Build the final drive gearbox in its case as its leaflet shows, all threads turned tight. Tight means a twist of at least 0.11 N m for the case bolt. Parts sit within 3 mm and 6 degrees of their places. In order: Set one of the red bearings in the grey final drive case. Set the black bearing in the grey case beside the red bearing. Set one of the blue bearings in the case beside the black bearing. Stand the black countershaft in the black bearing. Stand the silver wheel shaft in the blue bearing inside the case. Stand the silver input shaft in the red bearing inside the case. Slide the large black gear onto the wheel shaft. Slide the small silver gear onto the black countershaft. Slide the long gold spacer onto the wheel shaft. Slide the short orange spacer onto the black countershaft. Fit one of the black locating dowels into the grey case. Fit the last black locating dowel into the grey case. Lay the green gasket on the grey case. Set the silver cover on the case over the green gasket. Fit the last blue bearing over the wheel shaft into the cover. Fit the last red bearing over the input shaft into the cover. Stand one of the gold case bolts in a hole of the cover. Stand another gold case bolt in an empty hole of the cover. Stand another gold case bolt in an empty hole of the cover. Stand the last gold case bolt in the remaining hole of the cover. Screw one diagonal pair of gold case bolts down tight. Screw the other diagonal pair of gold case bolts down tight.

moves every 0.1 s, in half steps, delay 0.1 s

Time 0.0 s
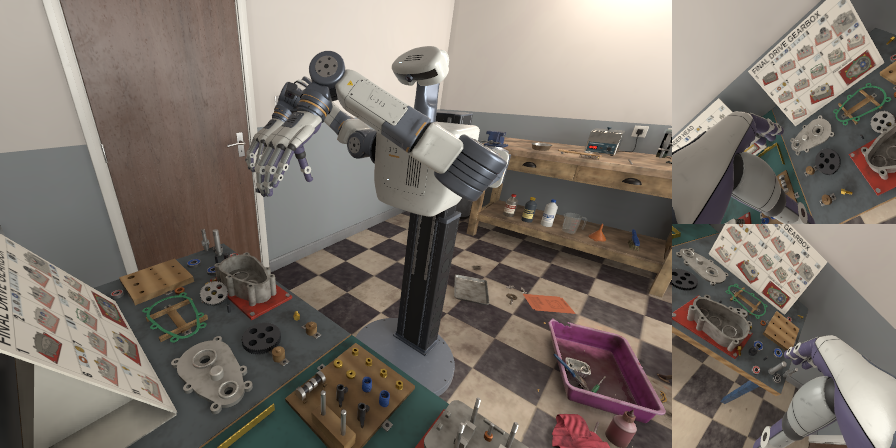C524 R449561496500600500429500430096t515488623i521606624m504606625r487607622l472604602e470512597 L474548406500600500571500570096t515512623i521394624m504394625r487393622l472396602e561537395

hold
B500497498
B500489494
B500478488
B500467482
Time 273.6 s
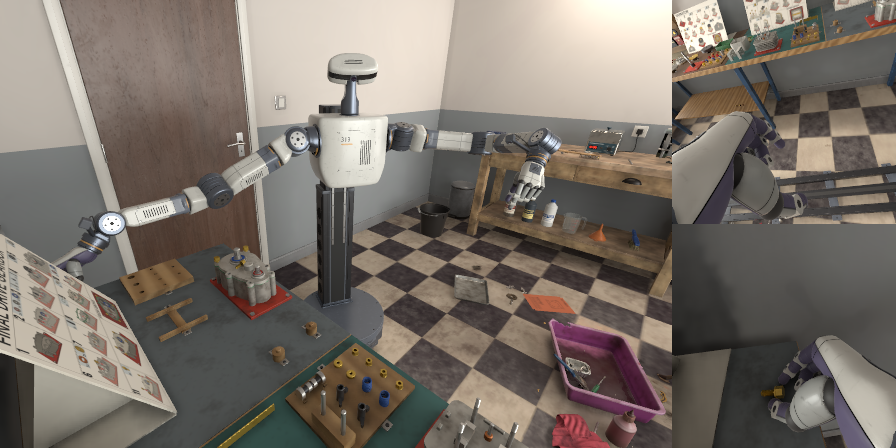C524 R327629413522578441406500465009t515531624i515565625m506544574r490541567l479539560e395589512 L642589494471595510535501594041t515492624i515415626m507456574r490460566l478461560e652560590

Rt500504500i500497500
Rt500504500i500497500
Rt500504500i500496500
Rt500501500i500499500
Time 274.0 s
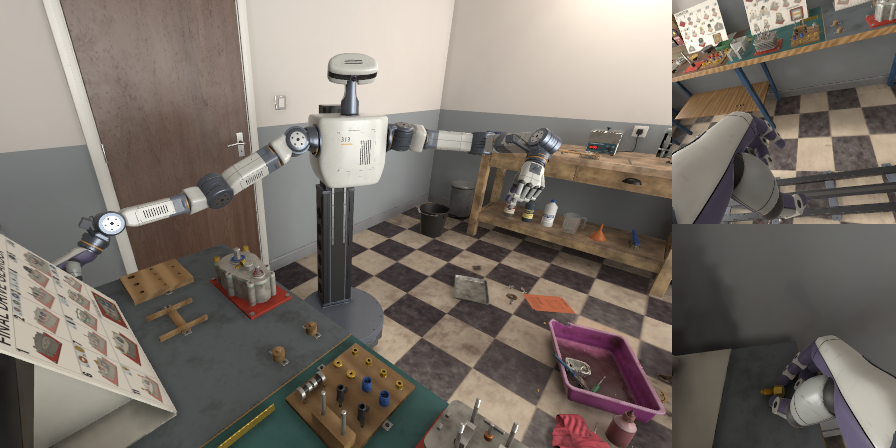C524 R327629413522578441406500465004t515534625i515563625m506544574r490541567l479539560e395589512 L642589494471595510535501594041t515492624i515415626m507456574r490460566l478461560e652560590

Rt501505498i501495498m500500499r500500498l500500499
Rt501508497i501493497m500500497r500500497l500500497
R502498501502498501500
R505484503503494502500m500500497r500500497l501500497
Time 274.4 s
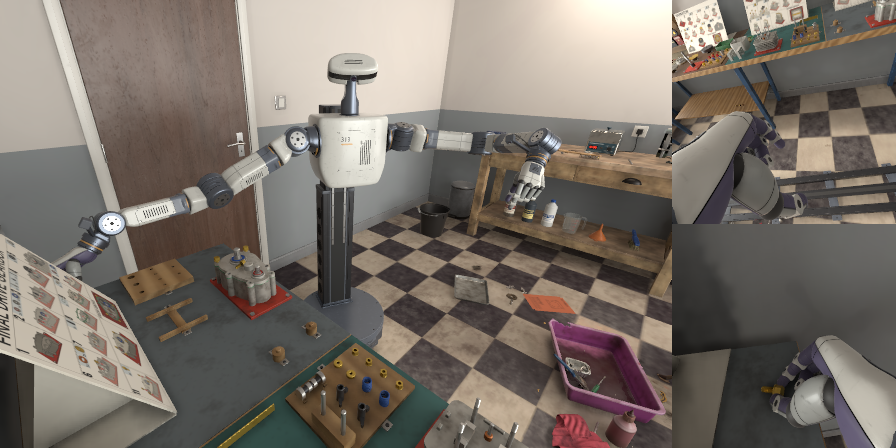C524 R327629413522578441406500465001t515536624i516560624m507544572r490541564l479539558e395589512 L642589494471595510535501594041t515492624i515415626m507456574r490460566l478461560e652560590

R513470506506488502500i501494499m500500497r500500497
R532466517513474506500m500500497l501501498
R552470526518462510500m500500497r500500497l500500498
R570474536521452515500
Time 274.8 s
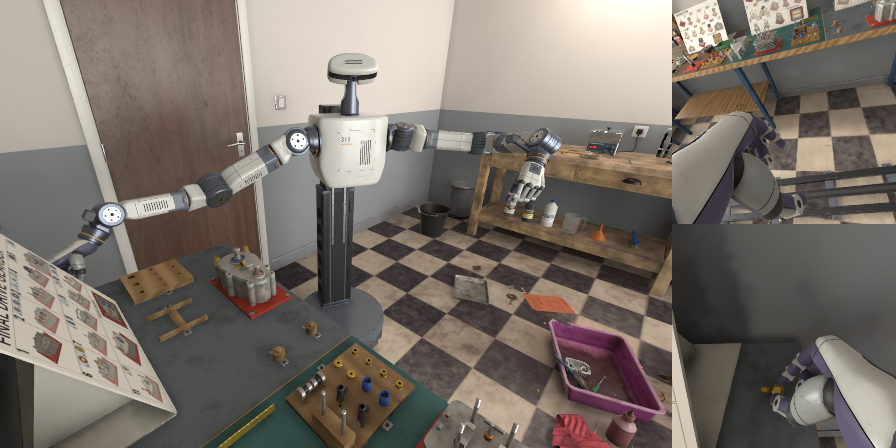C524 R332624416526582450412499453001t515537624i516561625m507544569r490540561l479540555e393589515 L642589494471595510535501594041t515492624i515415626m507456574r490460566l478461560e652560590

R582476539522446517500i501493498m500500497r500500497l500500498
R591478538522442520500
R596478529521440522500m500500497r500501497l500501498e486500541
R600480520517440524500
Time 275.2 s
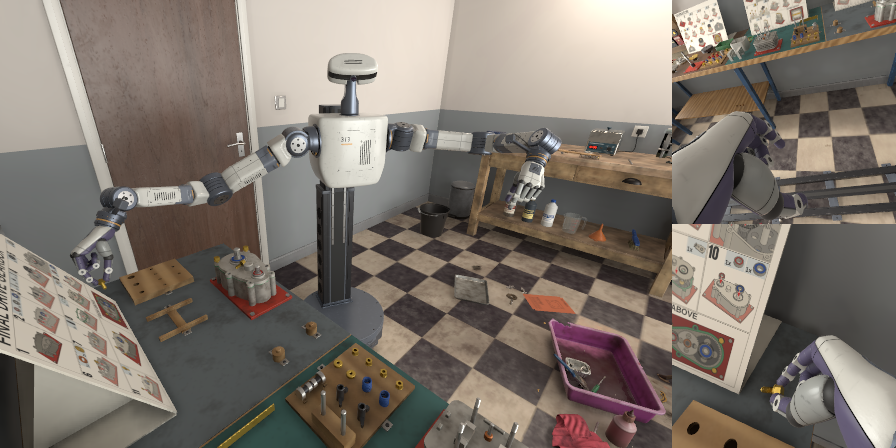C524 R349620425528592474436498424001t515537624i516560625m507544566r490540558l479540553e390592526 L642589494471595510535501594041t515492624i515415626m507456574r490460566l478461560e652560590

R603478510516440526500m500501497
R605480502512440528500
R605480495510440528500r499501499l500501499
R608480491507440529500
